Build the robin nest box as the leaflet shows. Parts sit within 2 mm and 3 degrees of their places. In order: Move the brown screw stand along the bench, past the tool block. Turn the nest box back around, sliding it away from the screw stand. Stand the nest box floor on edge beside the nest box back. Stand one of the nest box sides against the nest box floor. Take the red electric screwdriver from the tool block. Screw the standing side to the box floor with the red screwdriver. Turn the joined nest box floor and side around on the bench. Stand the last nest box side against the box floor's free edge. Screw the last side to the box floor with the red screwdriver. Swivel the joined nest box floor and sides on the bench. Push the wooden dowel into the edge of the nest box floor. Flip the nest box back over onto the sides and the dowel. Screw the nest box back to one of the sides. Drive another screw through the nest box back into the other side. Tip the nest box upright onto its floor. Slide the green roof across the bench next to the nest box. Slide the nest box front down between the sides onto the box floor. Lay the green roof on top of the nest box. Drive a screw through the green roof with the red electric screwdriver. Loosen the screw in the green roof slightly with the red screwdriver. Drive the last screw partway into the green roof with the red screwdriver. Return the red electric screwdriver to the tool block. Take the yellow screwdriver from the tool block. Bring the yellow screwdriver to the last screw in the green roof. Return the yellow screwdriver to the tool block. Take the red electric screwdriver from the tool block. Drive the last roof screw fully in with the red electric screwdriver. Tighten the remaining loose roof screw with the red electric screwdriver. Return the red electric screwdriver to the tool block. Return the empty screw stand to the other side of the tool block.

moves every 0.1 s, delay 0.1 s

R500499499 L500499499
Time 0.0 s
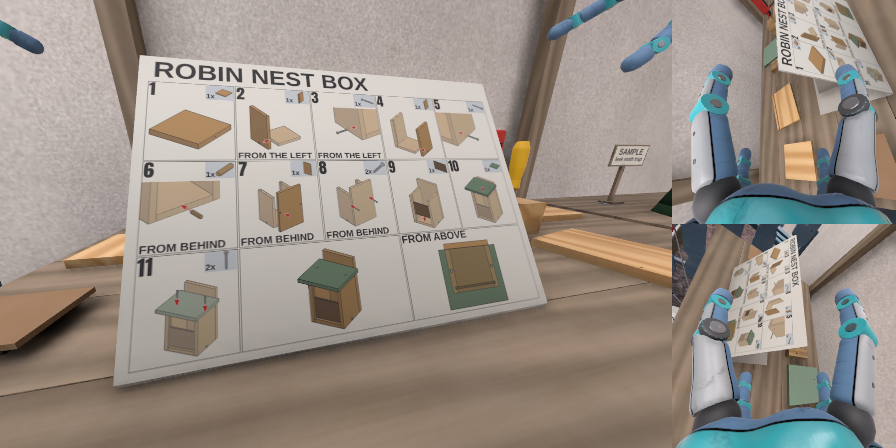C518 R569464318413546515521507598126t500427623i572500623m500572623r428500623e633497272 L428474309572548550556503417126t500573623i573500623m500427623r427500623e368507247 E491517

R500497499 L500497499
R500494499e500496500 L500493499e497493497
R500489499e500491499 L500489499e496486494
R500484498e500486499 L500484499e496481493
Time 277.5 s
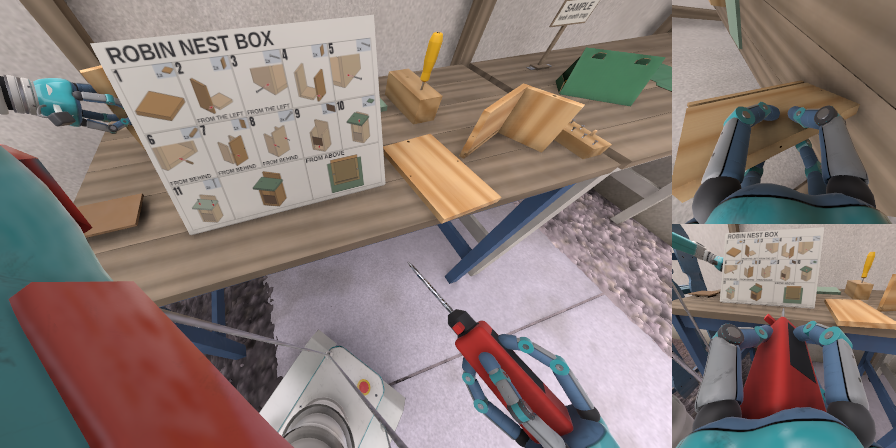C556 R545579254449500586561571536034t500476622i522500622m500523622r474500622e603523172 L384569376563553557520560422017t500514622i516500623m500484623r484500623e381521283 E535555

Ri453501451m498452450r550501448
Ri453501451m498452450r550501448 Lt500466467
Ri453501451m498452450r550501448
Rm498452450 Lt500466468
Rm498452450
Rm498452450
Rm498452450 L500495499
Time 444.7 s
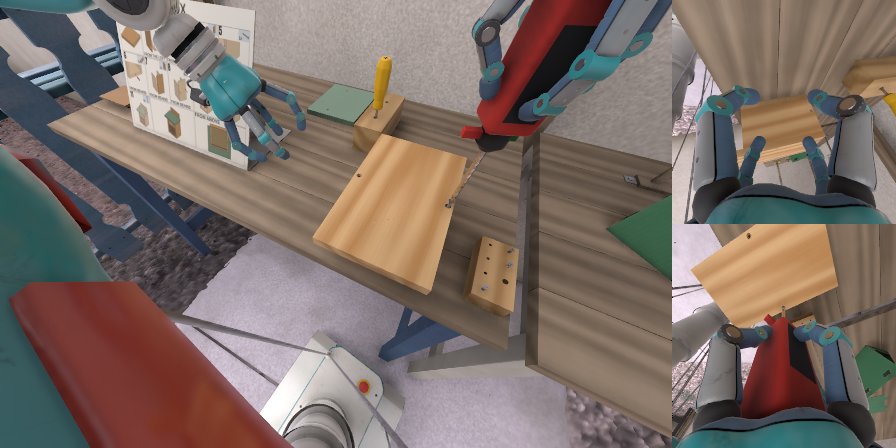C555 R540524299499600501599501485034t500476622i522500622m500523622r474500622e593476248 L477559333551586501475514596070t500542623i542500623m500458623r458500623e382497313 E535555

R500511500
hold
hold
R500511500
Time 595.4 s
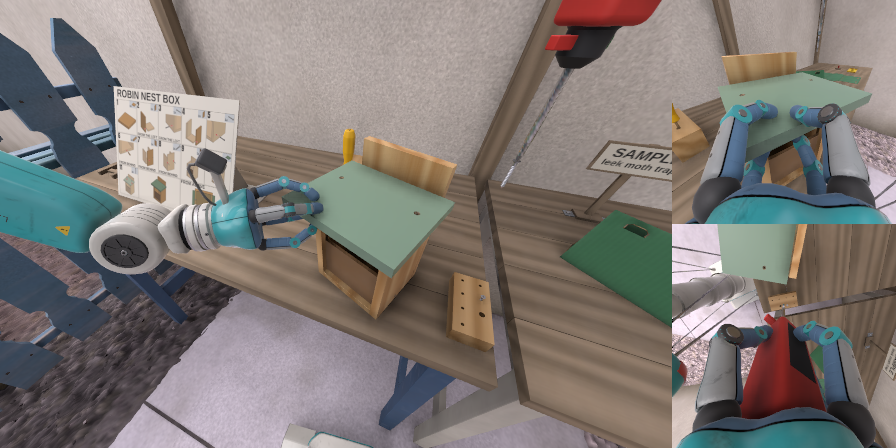C542 R548493306499600500598501517034t500475622i522500622m500523622r474500622e610455267 L493551311597501524518430431017t500518622i519500622m500487622r487500622e386503292 E512542

R461503497m503453450 Li455498437m501545446r542497441
R468510497m503453450 Li455498438m501545444r542497440
R477512498m503453450 Li455498438m501545444r542497440
R486509498m503453450 Li455498437m501545445r542497440
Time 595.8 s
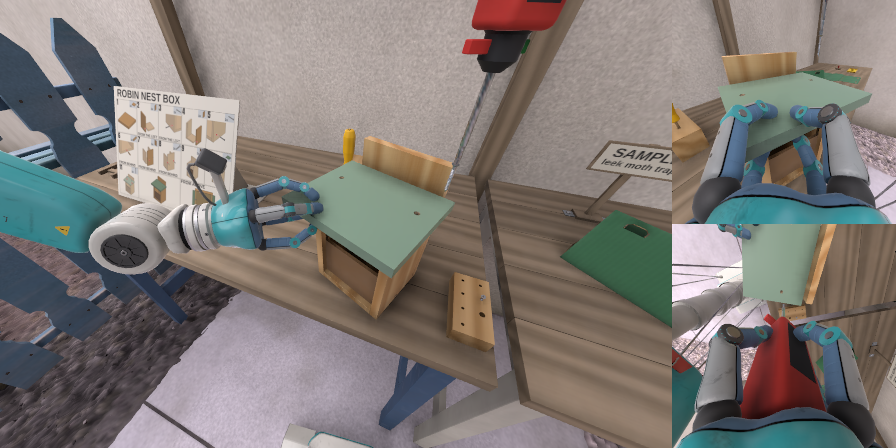C542 R531497306499600500598501517034t500475622i522500622m500523622r474500622e597453274 L493551311597501524518430431017t500518622i519500622m500487622r487500622e386503292 E512542

R493504498m503453450 Li455498437m501545445r542497440
R498500498m503453450 Li455498437m501545445r542497440
Rm503453450 Li455498437m501545445r542497440
Rm503453450 Li455498437m501545445r542497440
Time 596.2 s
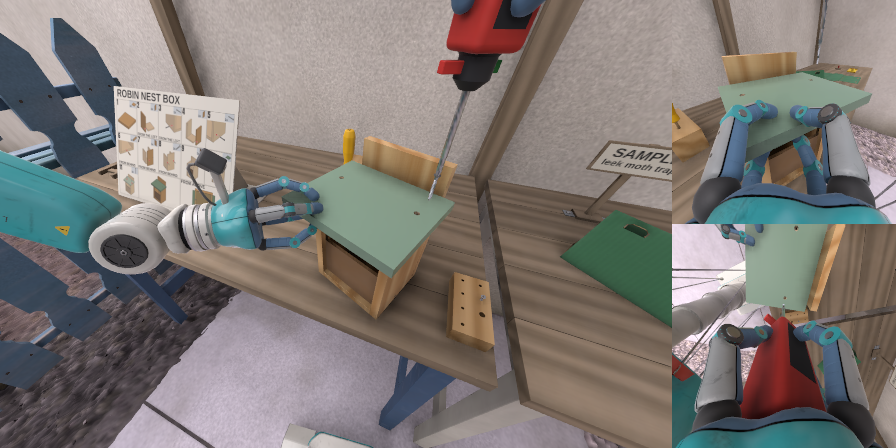C542 R529498306498600500598502517034t500475622i522500622m500523622r474500622e595454275 L493551311597501524518430431018t500518622i519500622m500487622r487500622e386503292 E512542

Rm503453450 Li455498437m501545446r542497441
R499499500m503453450 Lt501470480i455498437m501545446r542497441
R499500500m503453450 Li455498437m501545446r542497441
R498502501m503453450 Li455498437m501545446r542497441
R498504502m503453450 Li455498437m501545445r542497440
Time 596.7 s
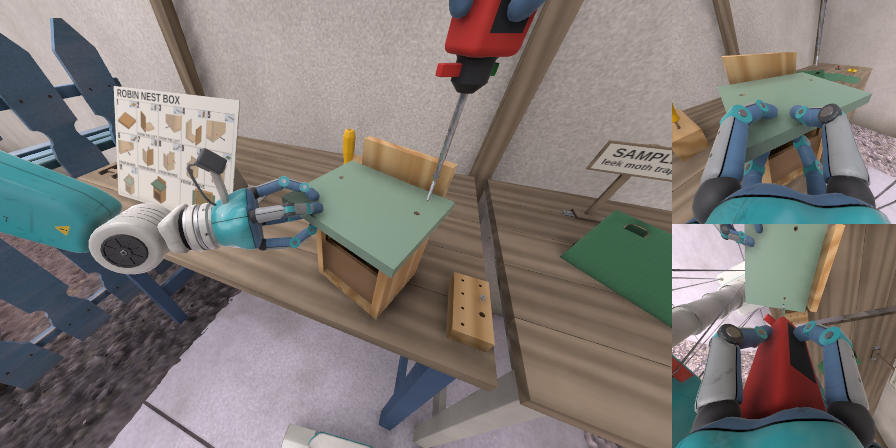C542 R529499306498600500598502517034t500475622i522500622m500523622r474500622e595454275 L493551311597501524518430431018t500518622i519500622m500487622r487500622e386503292 E512542

R498506502m503453450 Li455498437m501545445r542497440
R498506502m503453450 Li455498438m501545445r542497441
R498505501m503453450 Li455498438m501545445r542497441
R498503499501500500500m503453450 Li455498438m501545445r542497441
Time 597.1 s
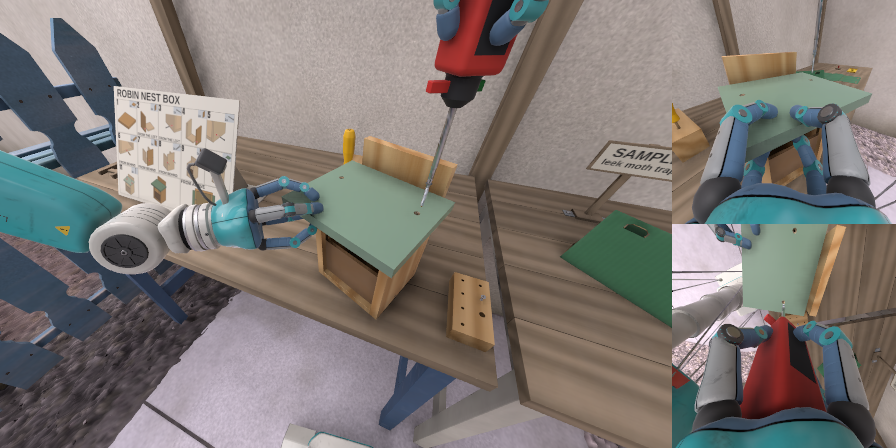C542 R528503308498600500598502517034t500475622i522500622m500523622r474500622e594456276 L493551311597501524518430431018t500518622i519500622m500487622r487500622e386503292 E512542

R499502498m503453450 Li455498438m501545445r542497441
Rm503453450 Li455498438m501545445r542497441
Rm503453450 Li455498438m501545446r542497441
Rm503453450 Li455498438m501545446r542497441
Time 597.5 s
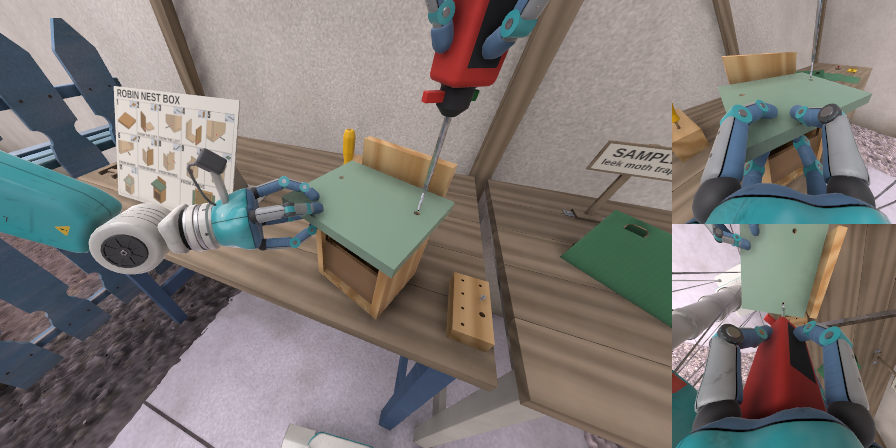C542 R528504307498600500598501517034t500475622i522500622m500523622r474500622e594457276 L493551311597501524518430431018t500518622i519500622m500487622r487500622e386503292 E512542

Rm503453450 Li455498438m501545445r542497441
Rm503453450 Li455498438m501545445r542497441
Rm503453450 Li455498438m501545445r542497441
R499499499m503453450 Li455498438m501545446r542497441
R499500498m503453450 Li455498438m501545446r542497441
R499501499499500500500m503453450 Lt501471480i455498438m501545446r542497441
R500502500m503453450 Lt501471480i455498438m501545445r542497441
R500503499m503453450 Lt501471480i455498438m501545446r542497441
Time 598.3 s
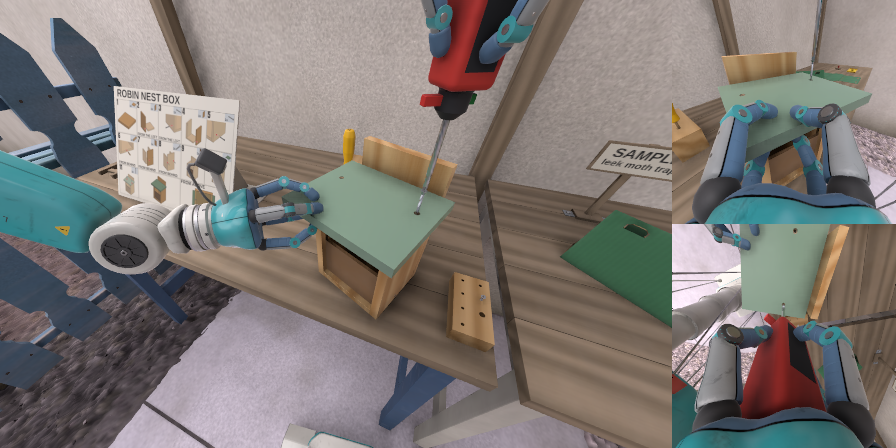C542 R528505308498600500598502517034t500475622i522500622m500523622r474500622e594457276 L493551311597501524518430431018t500518622i519500622m500487622r487500622e386503292 E512542

R499503499m503453450 Lt501471480i455498438m501545445r542497440
R499503498m503453450 Lt501471480i455498438m501545445r542497440
R500503498m503453450 Lt501471480i455498438m501545446r542497441
R500503499m503453450 Lt501471480i455498438m501545446r542497441
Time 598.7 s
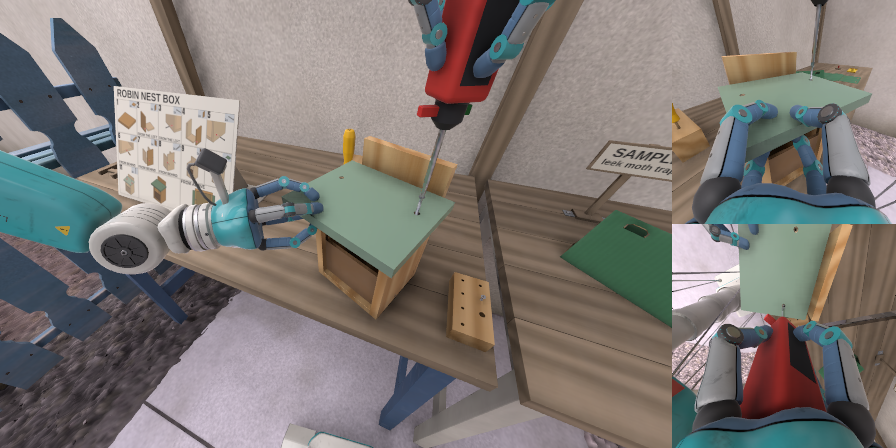C542 R528508307498600499598502517034t500475622i522500622m500523622r474500622e594459276 L493551311597501524518430431018t500518622i519500622m500487622r487500622e386503292 E512542

R500502499m503453450 Lt501471480i455498438m501545446r542497441
R499502499m503453450 Lt501471480i455498438m501545446r542497441
R499503499m503453450 Lt501471480i455498438m501545445r542497440
R500503499t501539470m503453451 Lt501471480i455498438m501545446r542497440
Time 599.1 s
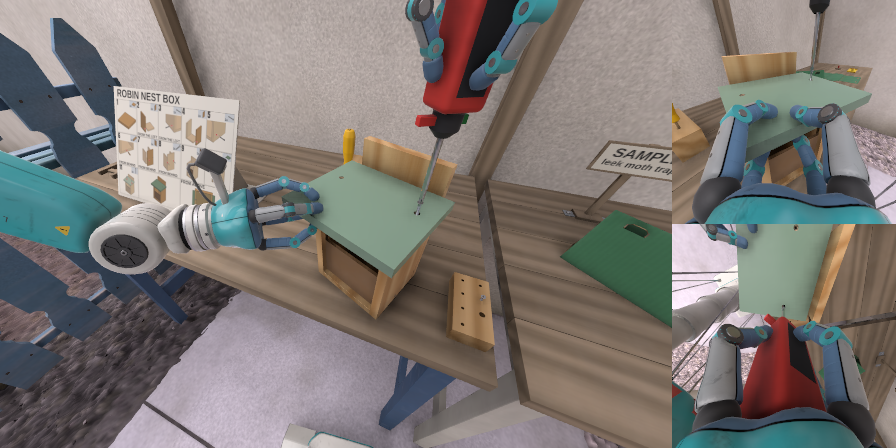C542 R528509308498600500598502517034t500475622i522500622m500523622r474500622e594460276 L493551311597501524518430431018t500518622i519500622m500487622r487500622e386503292 E512542

R500497499t501539470m503453451 Lt501471480i455498438m501545446r542497440
Rt501539470m503453451 Lt501471480i455498438m501545447r542497440
R499498499m503453450 Lt501471480i455498438m501545446r542497440
Rm503453450 Lt501471480i455498438m501545445r542497440
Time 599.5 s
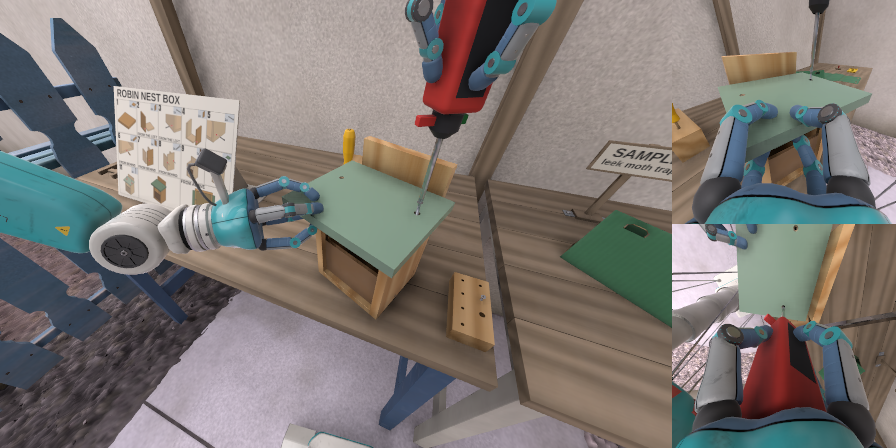C542 R528509308498600499598502517034t500475622i522500622m500523622r474500622e594460276 L493551311597501524518430431018t500518622i519500622m500487622r487500622e386503291 E512542

Rm503453450 Lt501471480i455498438m501545445r542497440
Rm503453450 Lt501471480i455498438m501545446r542496440
Rm503453450 Lt501471480i455498438m501545446r542496440
R500498498m503453450 Lt501471480i455498438m501545446r542496440
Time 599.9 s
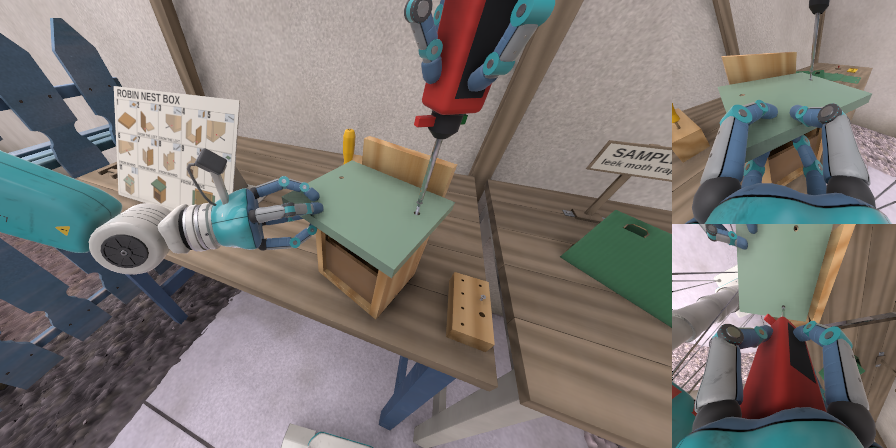C542 R528509308498600500598502517034t500475622i522500622m500523622r474500622e594460276 L493551311597501524518430431018t500518622i519500622m500487622r487500622e386503292 E512542

R500499498m503453450 Lt501471480i455498438m501545446r542496440
R500500498m503453450 Lt501471480i455498438m501545446r542496440
Rm503453451 Lt501471480i455498438m501545446r542496440
Rm503453451 Lt501471480i456498438m501545447r542496441
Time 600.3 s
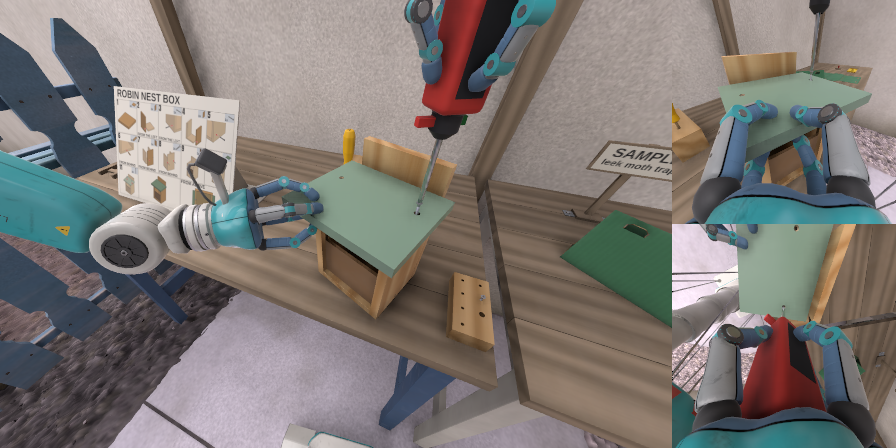C542 R528509308498600500598502518034t500475622i522500622m500523622r475500622e594460276 L493551311597501524518430431018t500518622i519500622m500487622r487500622e386503292 E512542

R500501499m503453451 Lt501471480i456498438m501545447r542496440
Rm503453451 Lt501471480i456498438m502545447r542496440
Rm503453451 Lt501471480i456498438m502545447r542496440
Rm503453451 Lt501471480i456498438m502545447r542496440
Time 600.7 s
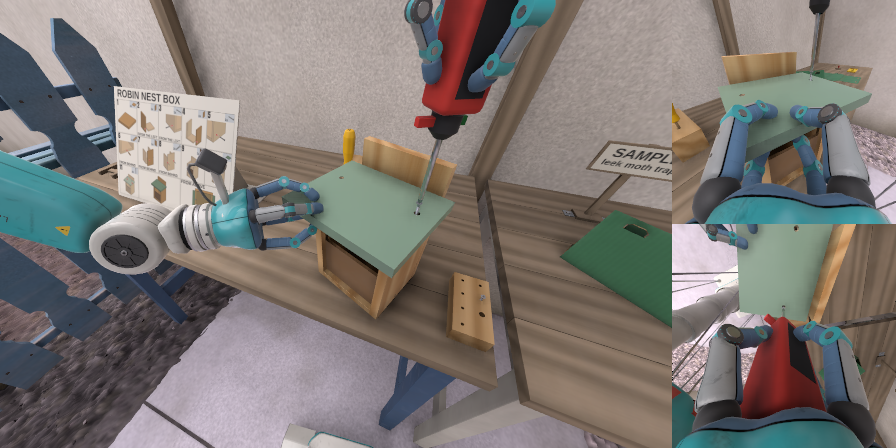C542 R528510308498600500598502518034t500476622i522500622m500523622r474500622e594460276 L493551311597501524518430431018t500518622i519500622m500487622r487500622e386503292 E512542

Rm503452451 Lt501471480i456498438m502545447r542496440
Rm503453451 Lt501471480i456498438m502545447r542496440
Rm503452451 Lt501471480i456498438m502545447r542496440
Rm503452451 Lt501471480i456498438m502545447r542496440
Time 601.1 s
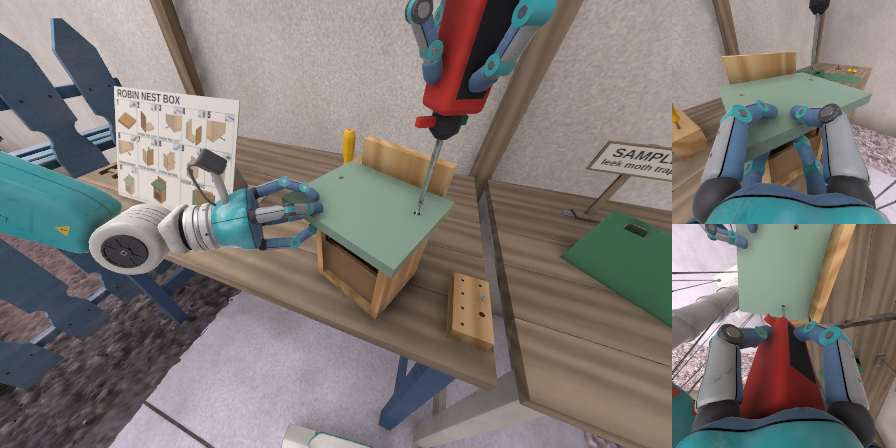C542 R528510308499600500598501518034t500476622i522500622m500523622r474500622e594460276 L493551311597501524518430431018t500518622i519500622m500487622r487500622e386503292 E512542

R500502499m503452451 Lt501471480i456498438m502545447r542496440
R500503499m503452451 Lt501471480i456498438m502545448r542496441
R500504499m503452451 Lt501471480i456498438m502545448r542496441
R500505499m503452451 Lt501471480i456498438m502545448r542496441
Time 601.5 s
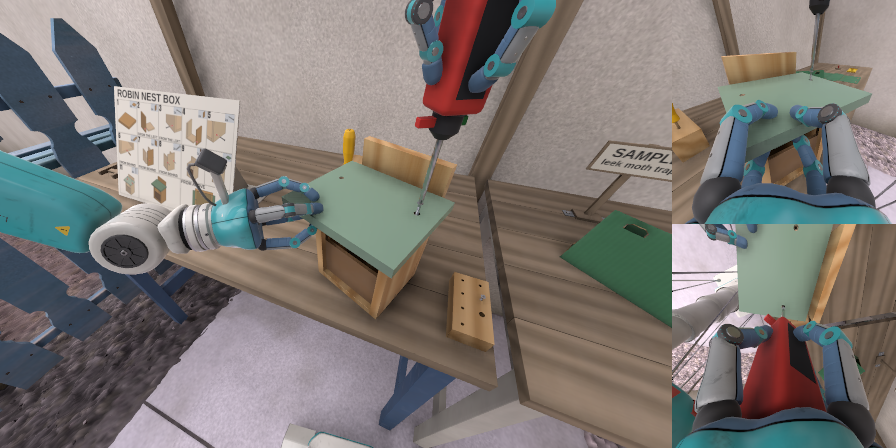C542 R528510308499600500598502518034t500476622i522500622m500523622r474500622e594460277 L493551311597501524518430431018t500518622i519500622m500487622r487500622e386503292 E512542

Rt501539470m503452451 Lt501471480i456498438m502545448r542496441
R500505499t501539470m503452451 Lt501471480i456498438m502545448r542496441
Rt501539470m503452451 Lt501471480i456498438m502545448r542496441
R500505499t501539470m503452451 Lt501471480i456498438m502545448r542496441
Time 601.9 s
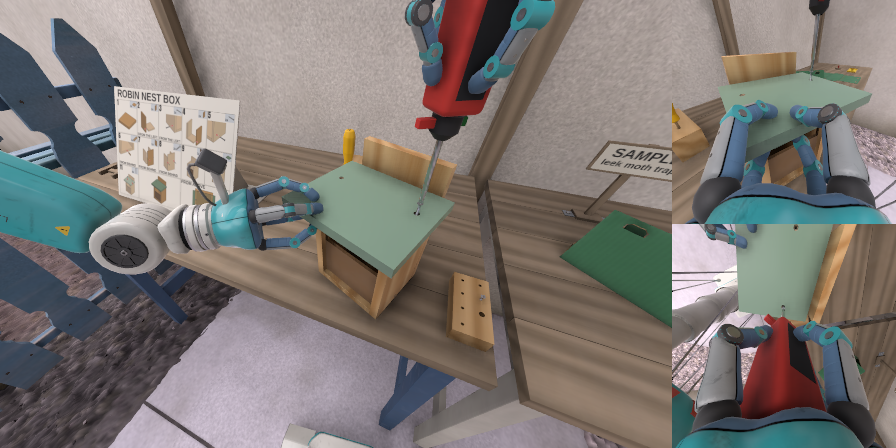C542 R528510308499600500598501518034t500476622i522500622m500523622r474500622e594460277 L493551311597501524518430431018t500518622i519500622m500487622r487500622e386503292 E512542

Rt501539470m503452451 Lt501471480i456498438m502545448r542496441
R500505499t501539470m503452451 Lt501471480i456498438m502545448r542496441
Rt501539470m503452451 Lt501471480i456498438m502545448r542496441
Rt501539470m503452451 Lt501471480i456498438m502545448r542496441
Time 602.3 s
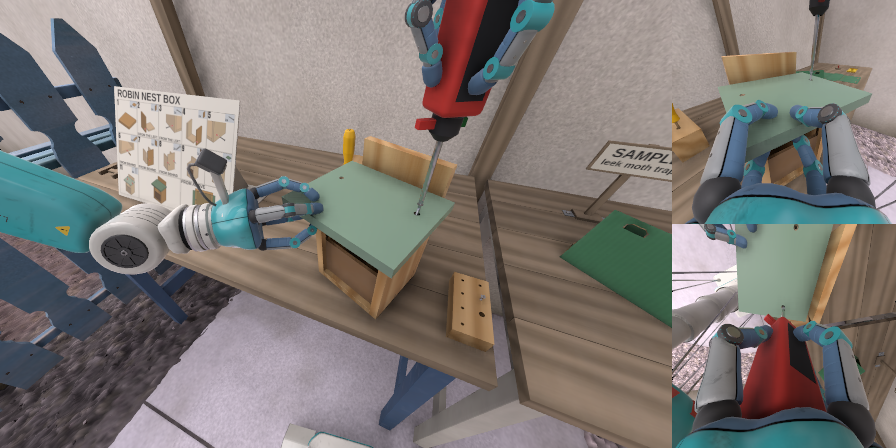C542 R528510308499600500598501518034t500476622i522500622m500523622r474500622e594460277 L493551311597501524518430431018t500518622i519500622m500487622r487500622e386503292 E512542

R499505499t501539470m503452451 Lt501471480i456498438m502545448r542496441
Rt501539470m503452451 Lt501471480i456498438m502545448r542496441
Rt501539470m503452451 Lt501471480i456498438m502545448r542496441
R500505499t501539470m503452451 Lt501471480i456498438m502545448r542496441
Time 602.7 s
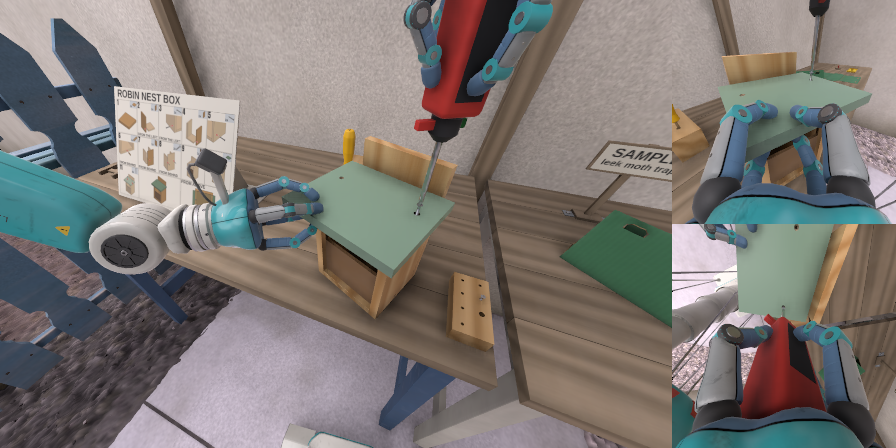C542 R528510308499600500598501518034t500476622i522500622m500523622r474500622e594460277 L493551311597501524518430431018t500518622i519500622m500487622r487500622e386503292 E512542

Rt501539470m503452451 Lt501471480i456498438m502545448r542496441
Rt501539470m503452451 Lt501471480i456498438m502545448r542496441
R500506499t501539470m503452451 Lt501471480i456498438m502545448r542496441
R500508499m503452451 Lt501471480i456498438m502545448r542496441
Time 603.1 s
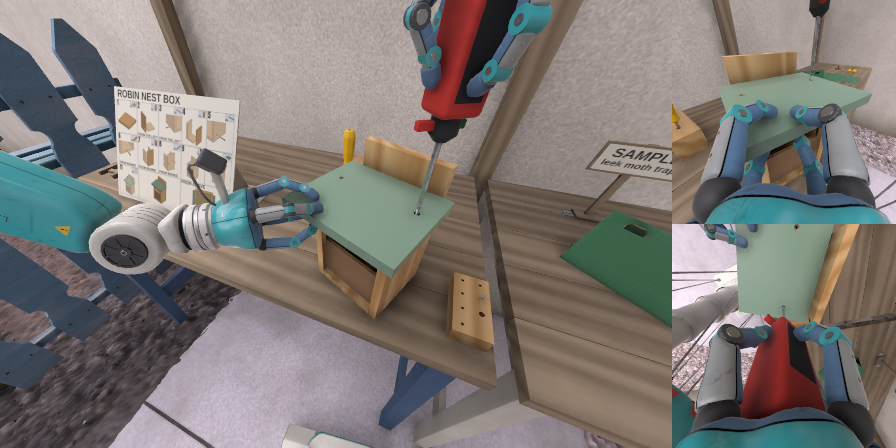C542 R528510308499600500598501518034t500476622i522500622m500523622r474500622e594460277 L493551311597501524518430431018t500518622i519500622m500487622r487500622e386503292 E512542

R500510499t501539470m503452451 Lt501471480i456498438m502545448r542496441
Rt501539470m503452451 Lt501471480i456498438m502545448r542496441
R501511500t500539469i453500452r550500450 Lt501471480i456498438m502545448r542496441
R501511500 Lt501471480i456498438m502545448r542496441
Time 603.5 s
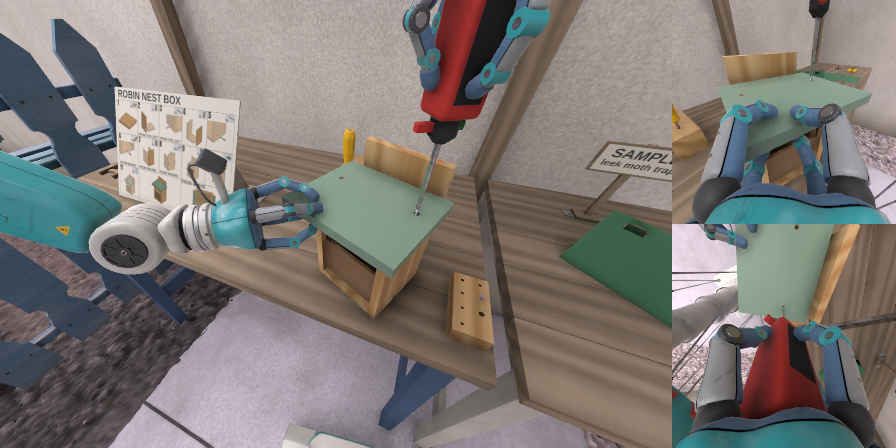C542 R528511308498600500598502518034t500476622i522500622m500523622r474500622e594461277 L493551311597502524518430431018t500518622i519500622m500487622r487500622e386503292 E512542

R501511500 Lt501471480i456498438m502545448r542496441
R501511500 Lt501471480i456498438m502545448r542496441
R501511500 Lt501471480i456498438m502545448r542496441
R501511499 Lt501471480i456498438m502545448r542496441
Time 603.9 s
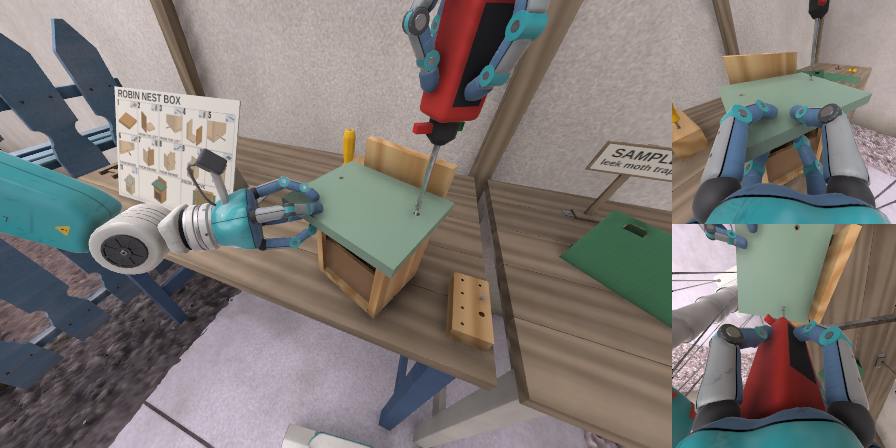C542 R528511308498600500598502518034t500476622i522500622m500523622r474500622e594461277 L493551311597501524518430431018t500518622i519500622m500487622r487500622e386503292 E512542

R501511499 Lt501471480i456498438m502545448r542496441
Lt501471480i456498438m502545448r542496441
R501511500 Lt501471480i456498438m502545448r542496441
R501511500 Lt501471480i456498438m502545448r542496441
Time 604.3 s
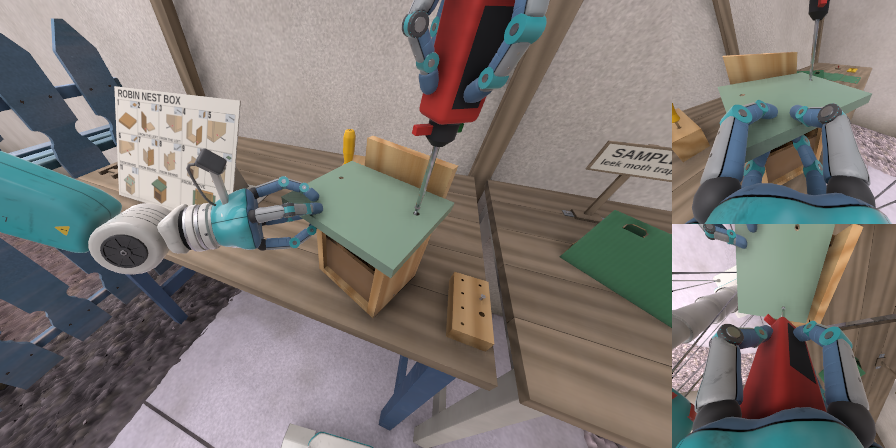C542 R528511308498600500598502518034t500476622i522500622m500523622r474500622e594461277 L493551311597501524518430431018t500518622i519500622m500487622r487500622e386503292 E512542

R501511499 Lt501471480i456498437m502545448r542496441
R501511499 Lt501471480i456498437m502545448r542496441
Lt501471480i456498437m502545448r542496441
R501511499 Lt501471480i456498437m502545448r542496441
